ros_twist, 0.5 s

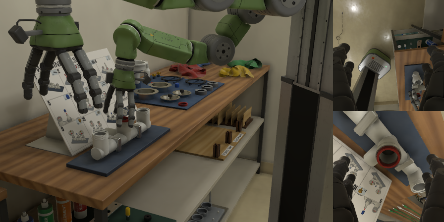R 505 -152 109, 17 2 -98, -13 99 0, 126, tips 18 -74 147, 18 73 147, -18 73 147, -18 -73 147. L 679 271 298, 0 0 -100, 62 -78 0, 126, tips 18 74 147, 18 -74 147, -18 -74 147, -18 74 147. Base. Camera 695 986 492, -28 -91 -31, -96 29 0

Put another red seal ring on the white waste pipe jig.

right_twist: {linear: {x: -0.016, y: -0.055, z: 0.038}, angular: {x: 0.00, y: 0.00, z: -0.10}}
right_gripper: {position: 0.118}
right_thumb: {thumb_x: 0.000, thumb_y: 0.020, thumb_z: 0.000}
right_index: {index_x: 0.000, index_y: -0.017, index_z: 0.000}
right_middle: {middle_x: 0.000, middle_y: -0.017, middle_z: 0.000}
right_ring: {ring_x: 0.000, ring_y: 0.017, ring_z: 0.000}
left_twist: {linear: {x: 0.000, y: 0.000, z: 0.000}, angular: {x: 0.00, y: 0.00, z: 0.00}}
left_gripper: {position: 0.126}
left_thumb: {thumb_x: 0.000, thumb_y: 0.000, thumb_z: 0.000}
left_index: {index_x: 0.000, index_y: 0.000, index_z: 0.000}
left_middle: {middle_x: 0.000, middle_y: 0.000, middle_z: 0.000}
left_ring: {ring_x: 0.000, ring_y: 0.000, ring_z: 0.000}
cmd_vel: {linear: {x: 0.000, y: 0.000}, angular: {z: 0.000}}
